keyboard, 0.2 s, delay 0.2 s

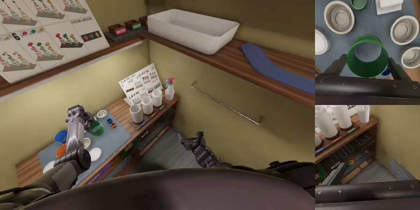R 200 663 260, -9 62 78, 99 0 12, 104. L -500 748 361, 0 100 0, -22 0 98, 96. Base. Head -7 53. Camera 1649, 0 80 60, 100 0 0

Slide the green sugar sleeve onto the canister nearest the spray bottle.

L> d26 r21 e8 x1
